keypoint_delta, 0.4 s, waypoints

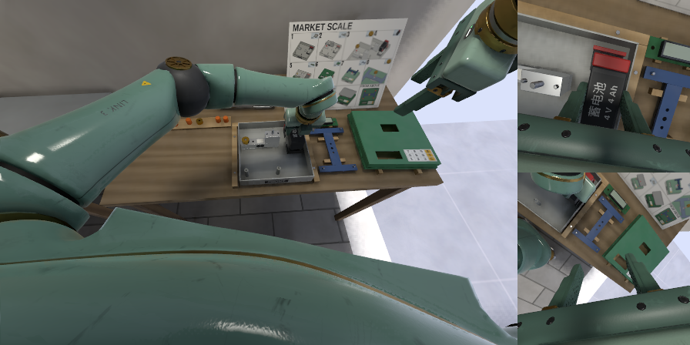R 276 213 266, 4 94 34, 51 -31 80, 62. L 132 479 401, -2 95 30, 100 0 6, 47. Base. Camera 566, 0 90 45, 100 0 0

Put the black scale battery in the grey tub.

R500500500 L498503505491501497511501497
